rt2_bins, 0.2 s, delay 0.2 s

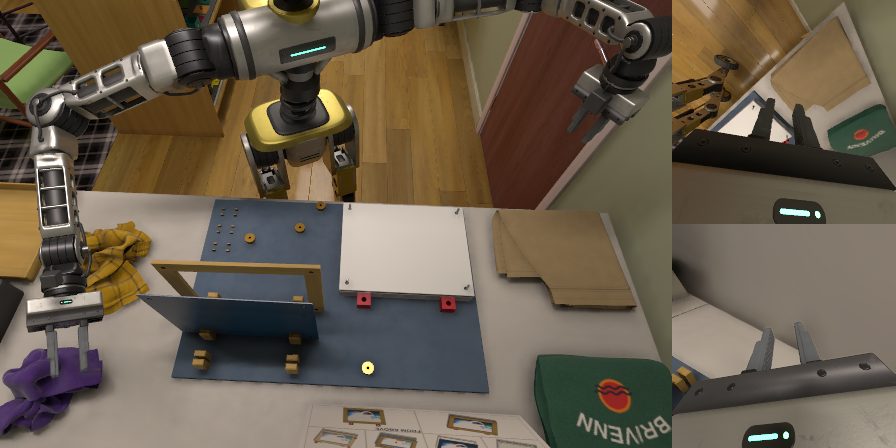R 486 -581 1027, 98 -9 -19, 1 -87 49, 30. L 431 479 1128, 0 0 -100, 98 20 0, 26. Base. Camera 786 -208 1726, -48 19 -86, 37 93 0

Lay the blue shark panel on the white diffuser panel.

0 117 136 115 126 151 133 186 128 128 128 128 128 128 194 128 128 128
